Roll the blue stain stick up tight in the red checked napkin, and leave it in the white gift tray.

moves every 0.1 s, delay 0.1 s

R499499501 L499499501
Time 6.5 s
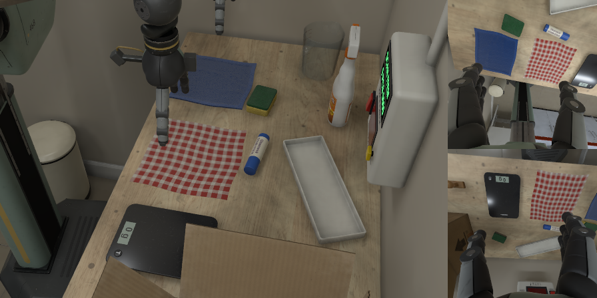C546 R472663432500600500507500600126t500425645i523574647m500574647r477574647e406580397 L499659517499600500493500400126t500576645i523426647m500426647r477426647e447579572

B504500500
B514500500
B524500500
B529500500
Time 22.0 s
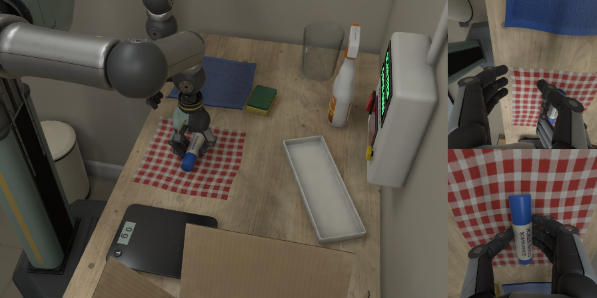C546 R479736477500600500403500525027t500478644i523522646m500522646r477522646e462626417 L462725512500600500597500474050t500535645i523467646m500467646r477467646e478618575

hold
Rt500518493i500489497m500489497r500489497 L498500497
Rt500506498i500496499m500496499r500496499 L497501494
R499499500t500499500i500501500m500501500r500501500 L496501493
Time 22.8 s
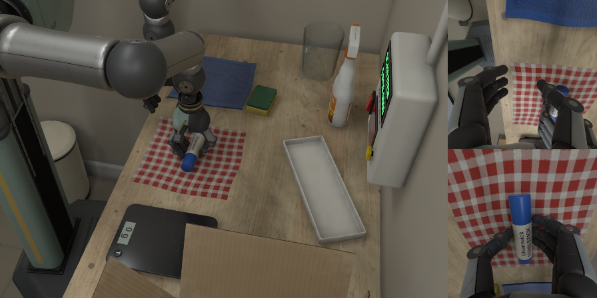C546 R479735477500600500403500525031t500476644i523524646m500524646r477524646e462625417 L461726509500600500596500474050t500535645i523467646m500467646r477467646e478619571

R493476499t500492500i500507500m500507500r500507500 L496501494
R478480494t500490501i500508500m500508500r500508500e492486489 L496501494
R463489487e489492482 L495501493
R455498484e488498478 L495501493
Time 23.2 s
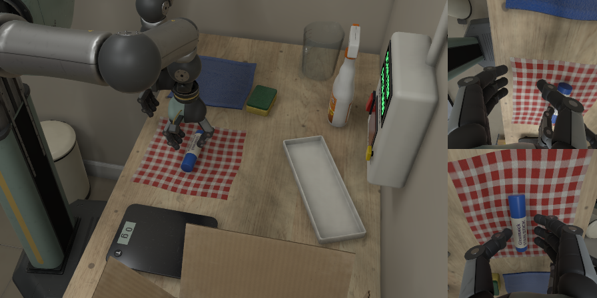C546 R475727476500600500403500525041t500471644i523529647m500530647r477530647e460619413 L459727506500600500597500475050t500535645i523467646m500467646r477467646e478620567

R452503483e489503480 L496501493
R452504484e490505481 L497501494
R455504485t500499500e491506484 L497501495
R472503491e495504491 L498501497
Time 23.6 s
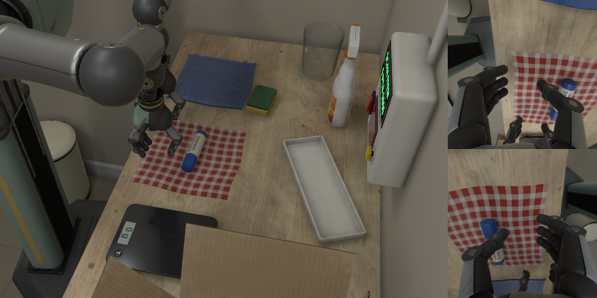C546 R455727468500600500403500525049t500466645i523533647m500533647r477533647e454620405 L458728503500600500597500474050t500535645i523467646m500467646r477467646e478621564

R490501498 L499500500500499500500
hold
L499500502
hold
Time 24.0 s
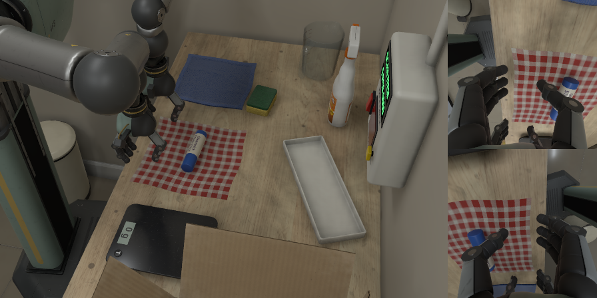C546 R448728466500600500403500525050t500466645i523533647m500533647r477533647e453621403 L458728502500600500597500475050t500535645i523467646m500467646r477467646e478621563

hold
hold
L498499501
hold
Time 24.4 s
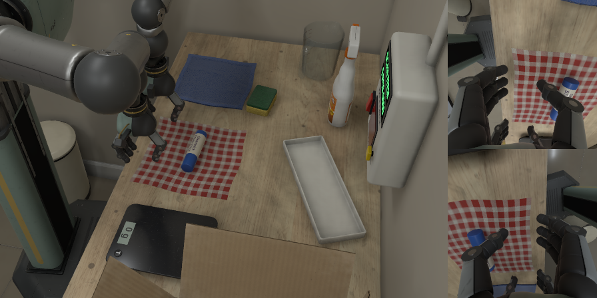C546 R448728466500600500403500525050t500466645i523533647m500533647r477533647e453621403 L457728502500600500597500475050t500535645i523467646m500467646r477467646e478621562

hold
R509510499 L508510499
R517520496500500499500 L516521497
R513520496 L513521497
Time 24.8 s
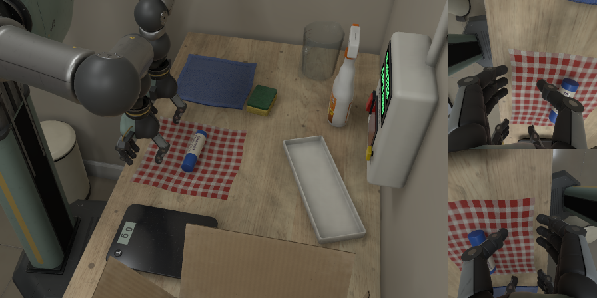C546 R451731466500600500403500525050t500466645i523533647m500533647r477533647e453622402 L460731501500600500597500475050t500535645i523467646m500467646r477467646e479622562

R505515499 L506516499
R500510501 L500510501499500499500
R498506501 L498506502
hold
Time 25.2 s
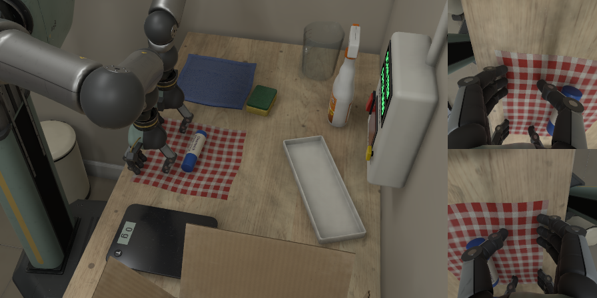C546 R454738465500600500403500525049t500466645i523533646m500532646r477533646e454628402 L463738500501600500597499475050t500535645i523467646m500467646r477467646e479628561

R499502501
hold
Ri500502501m500502501r500502501
L499501501i500499501
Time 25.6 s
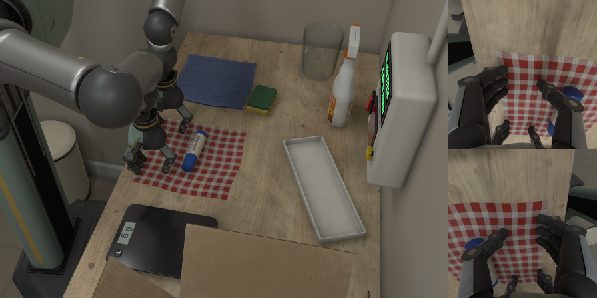C546 R454738465500600500403500525049t500466645i523532646m500532646r477532646e454628402 L462738501500600500597500475049t500535645i523467646m500467646r477467646e479628561

L499502501m500499501r500499501
L499503501
hold
L499504501
Rr500502501
Rm500502501
Rt500502500i500499500m500499500r500499500 Lt500499500i500501500m500501500r500501500
R500502501t500505500i500495500m500495500r500495500 L500503501t500495500i500505500m500505500r500505500
R501502500 L501502501
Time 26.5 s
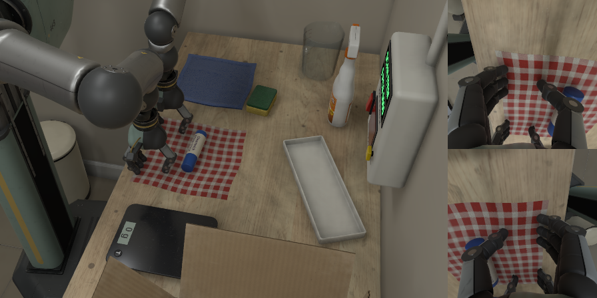C546 R454738465500600500403500525049t500466645i523532646m500532647r477532646e454628402 L462738501500600500597500475049t500534645i523468646m500468646r477468646e479628561

R502502500t500505500i500495500m500495500
R502502500t500505500i500495500m500495500r500495500 L502502500t500495500i500505500m500505500r500505500
R502502500t500505500i500495500m500495500r500495500 L503502500m500505500r500505500
R502502500t500505500m500495500 Lt500495500i500504500
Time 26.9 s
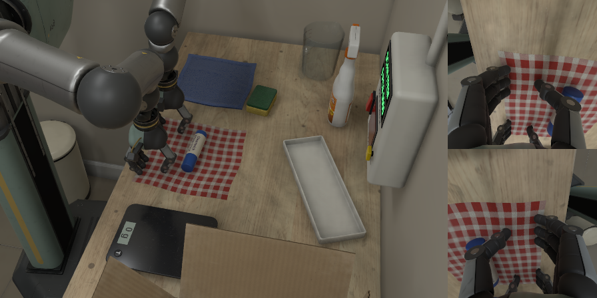C546 R454738465500600500403500525038t500472645i523527646m500527646r477528646e454628402 L463738500500600500597500475039t500529645i523472646m500472646r477473646e479628561

R502502499t500505500i500496500m500495500r500495500 L502502501t500496500i500504500m500504500r500504500
R502502499t500505500i500496500m500496500r500496500 L502502501t500496500i500504500m500504500r500504500
R502502500t500505500i500496500m500496500r500496500 L502502501t500496500i500504500m500504500r500504500
R502502500t500505500i500496500m500496500r500496500 L502502500t500496500i500504500m500504500r500504500
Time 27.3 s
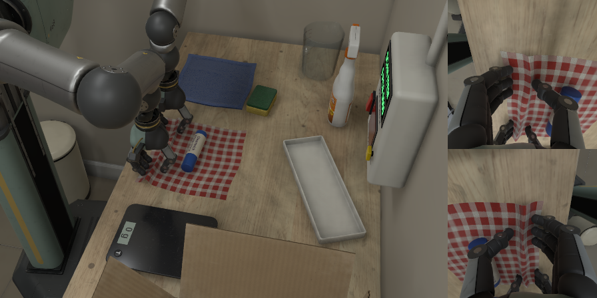C546 R455738464500600500403500525029t500476645i523523646m500522646r477523646e453628401 L463738500500600500597500475030t500525645i523476646m500477646r477477646e479628561

Rt500505500i500496500m500496500r500496500 L503501500t500496500m500504500r500504500
R501501500t500505500i500496500m500496500 Lt500496501i500504501m500504501r500504501
R501501500t500505500m500496500r500496500 L502501501t500496501m500504501r500504501
Rt500505500i500496500 Lt500496500i500504500m500504500r500504500
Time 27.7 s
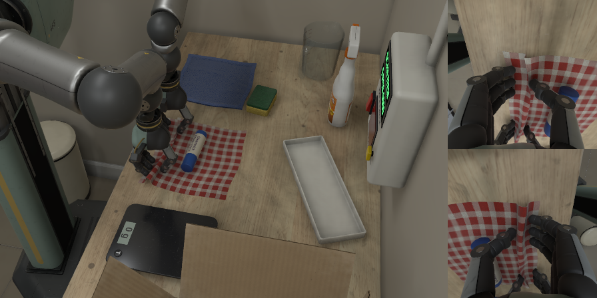C546 R456738464501600500403501525020t500481645i523519646m500518646r477519646e454628401 L464738500500600500597500475022t500521645i523480646m500481646r477481646e479628561

R500501500m500496501r500497501 L501502501t500495500i500505500m500505500r500505500
R500501500t500504501i500497501r500497501 L501502501t500494500i500505500m500505500r500505500
R501501500t500504500i500496500m500496500r500496500 L501502501r500505500
Rt500505500m500495500r500495500 L501502501t500495500i500504500m500505500r500505500
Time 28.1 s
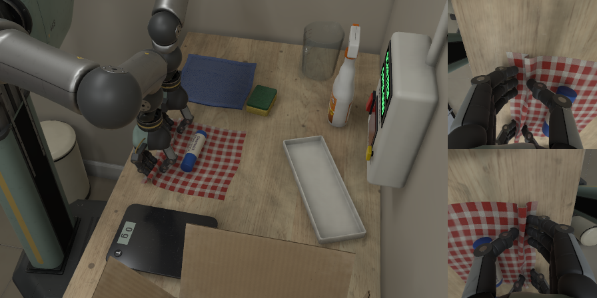C546 R457738464501600500403501525012t500485645i523516646m500514647r477515647e453628401 L465738500501600500597499475012t500516645i523485646m500486646r477486646e479628561

R501501499t500505500i500495500m500495500r500495500 L501501501t500495500i500504500m500505500r500505500
R501500499t500505500m500496500r500496500 L501500501t500495500i500504500r500505500
R500499500t500505500i500496500m500495500r500496500 Lt500495500i500504500m500505500r500505500
R499498500t500505500i500496500m500495500r500495500 L499498501t500495500i500504500m500505500r500505500
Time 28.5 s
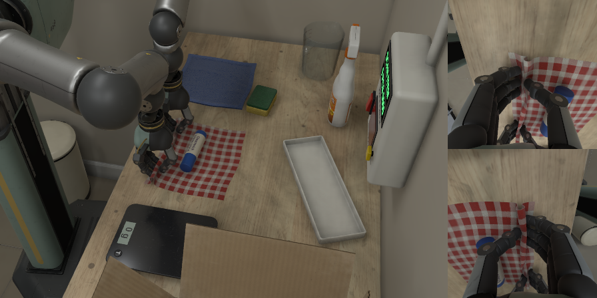C546 R458738464501600500403501525002t500490645i523511646m500509646r477510646e453628401 L466738499501600500597499475002t500511645i523489646m500491646r477492647e479628561

R499494500t500505500i500496500m500495500 L499494501t500495500i500504500m500505500r500505500
R500490501t500506499i500496500m500494499r500495500 L500491501t500494499i500504500m500506499r500505500
R502487501t500502499i500495500m500497499r500495500 L502488501t500493499i500504500m500507499r500505500
R503487500i500495500r500495500 L503486500t500498499i500505500m500503499
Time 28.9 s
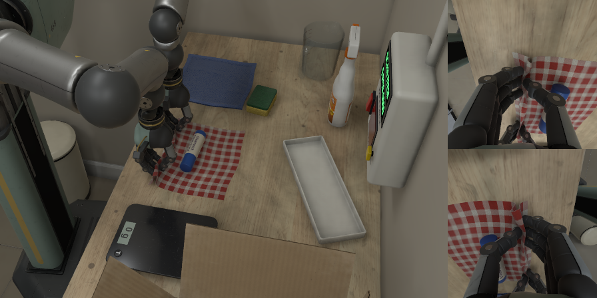C546 R458735464501600500403501525000t500491646i523507646m500509648r477506647e453626401 L467735499501600500597499475000t500510646i523494646m500492648r477497647e479627562

R502491500i500495500r500495500 L502490500i500505500
Rt500504499i500500499r500499500e500495501 Li500505500
Rt500511495i500498498m500493497r500496498 Lt500488495i500502499m500508497r500504498
Rt500518492i500495497m500489496r500493496 Lt500481491i500504497m500511495r500508496
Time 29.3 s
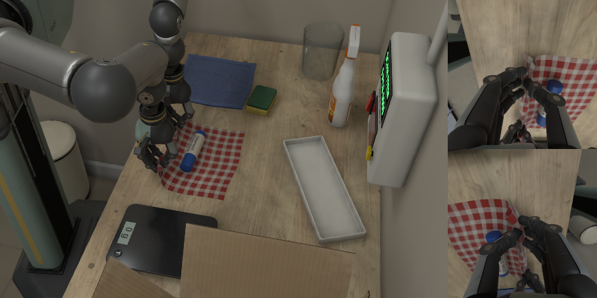C546 R459732463501600500403501525000t500491646i523503646m500509648r477503647e452623400 L468732499501600500597499475000t500510646i523499647m500492648r477499647e479624563

Rt500522488i500492496m500486494r500490494 Lt500476488i500506496m500515494r500511495
Ri500493497r500491495 Lr500510495
hold
hold
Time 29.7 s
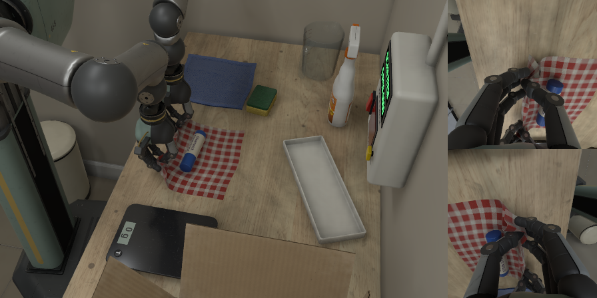C546 R459732464501600500403501525000t500494645i523496642m500511648r477500645e452623400 L468732499501600500597499475000t500506646i523504643m500489649r477501646e479624563

hold
Rt500518490
hold
R501496499 L502497502
R505492498 L506492501
R509489497 L511488500
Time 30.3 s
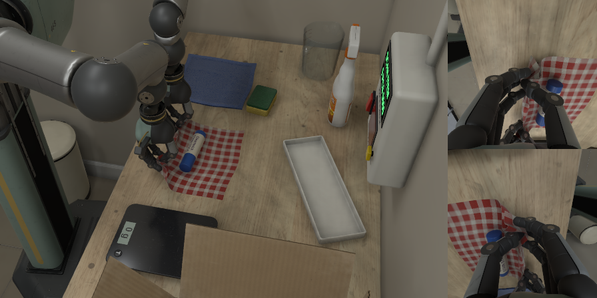C546 R459731463501600500403501525000t500495644i523495642m500511648r477500645e452623400 L468732499501600499597499475000t500506645i523505643m500489649r477501646e479624563

R513487497500500501500 L515487499e498489499
R517489496 L518489497501500501500
R520493494 L520492497
R521496494 L522496497500500500500
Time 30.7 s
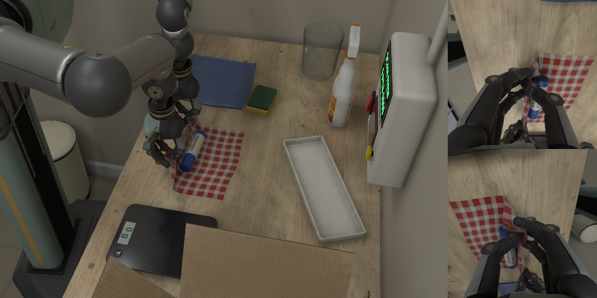C546 R465727462500600500403500525000t500495644i523495642m500511648r477500645e450620399 L474727497500600500597500475000t500506645i523505643m500489649r477502646e478620562

R521498494 L522498497
R521500494 L522500497
R520501494 L522501497
R520502494 L522502497
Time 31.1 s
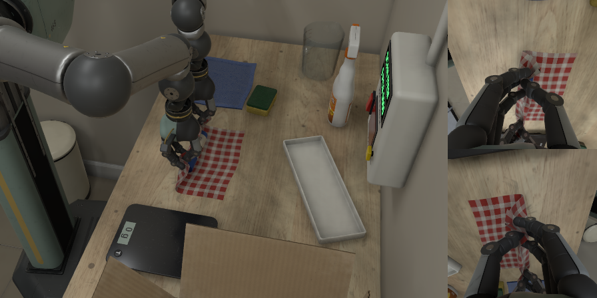C546 R475726460500600500403500525000t500495644i523495642m500511648r477500645e450619399 L484726495500600500597500475000t500506645i523505643m500489649r477502646e478620560

R520503494e504500505 L521503497
R514502496 L515502499
hold
hold
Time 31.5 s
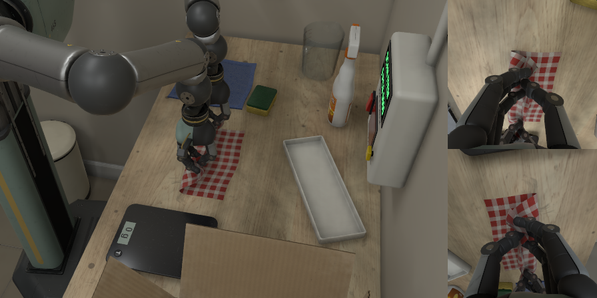C546 R484727457500600500403500524000t500495644i523495642m500511648r477500645e452619401 L492727492499600500597501475000t500506645i523505643m500489649r477502646e478621557

hold
L500499502
hold
R500500499t500509494i500508502m500491495r500500499 L501500502t500486492i500496501m500514494r500503497
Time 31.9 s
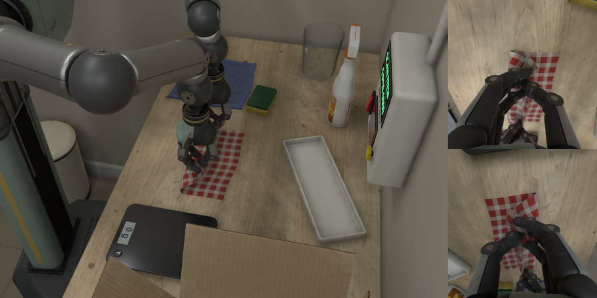C546 R484727457500600500403500524000t500495644i523495642m500511648r477500645e452619401 L492727492500600500597500475000t500506645i523505643m500489649r477502646e478621557

R501500499t500488500i500519505m500508499r500518502 L501500502t500500497i500487503m500503496r500492500
R501499499t500474501i500533505m500516499r500531502 L501500502t500512499i500482503m500495497r500485500
Rt500467501i500534503m500524499r500528501 L501500502t500515500i500481503m500493498r500483501
R501498500t500472501r500520500 L501498500t500515501m500492499r500485501
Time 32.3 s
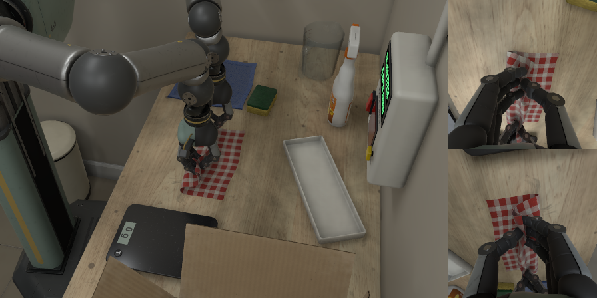C546 R484727457500600500403500525010t500489644i523510646m500516647r477513647e452620401 L493728493500600500597500475001t500507644i523495645m500489647r477496645e478621557

R501497501i500515499m500513499r500513499 L501497500t500508501m500495500r500491501
R501495501t500492500 L501495500
R500493501 L500492501r500499500
R499491501i500502500 L499488502i500499500
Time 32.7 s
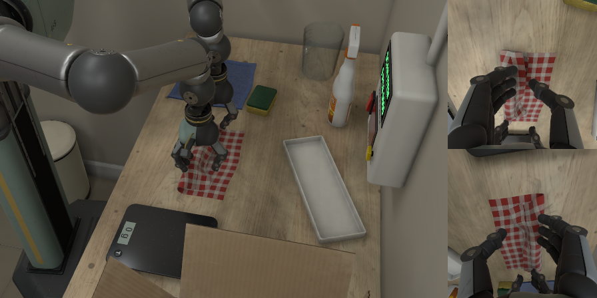C546 R485726457500600500403500525056t500462645i523535646m500536646r477535647e451619401 L494727492500600500597500475020t500520645i523483647m500482646r477482646e478621557

R498490502r500501500 L498484503
R498490504 L494480512
R498489508 L491478523
R499492515 L488480534
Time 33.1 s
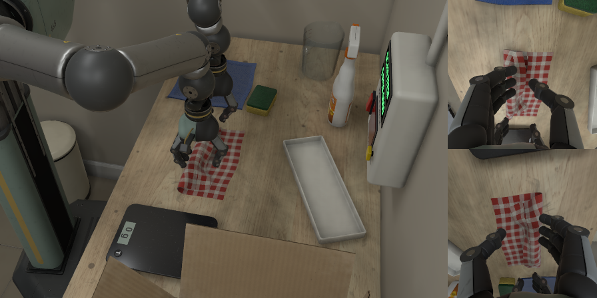C546 R485723457500600500403500525058t500462645i523537646m500537646r477536646e451617401 L493720494500600500597500475021t500520645i523482647m500482646r477482646e477617560

R499497521 L486483542e496485540
R499501525 L485486545e494486542
R499503527 L484486545e492489543
R499503528 L484486544e490490543
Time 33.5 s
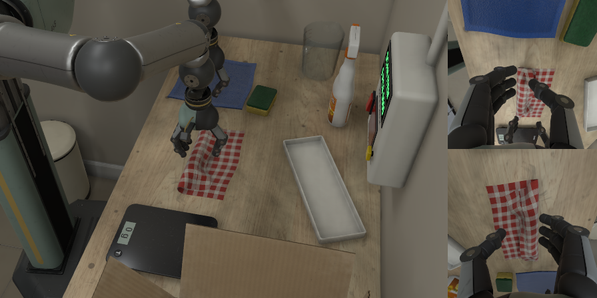C546 R485721465500600500403500525058t500462645i523537646m500537646r477536646e455617406 L488713511500600500597500475021t500520645i523482647m500482646r477482646e476610578

R499503528 L485486542
R499502519 L490490528
L495497511
hold
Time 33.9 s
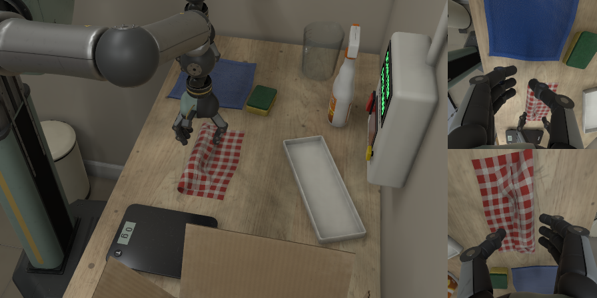C546 R485723476500600500403500525058t500462645i523537646m500537646r477536646e460618415 L483707528500600499597500475021t500520645i523482647m500482646r477482646e471606595

hold
hold
L499499500
hold
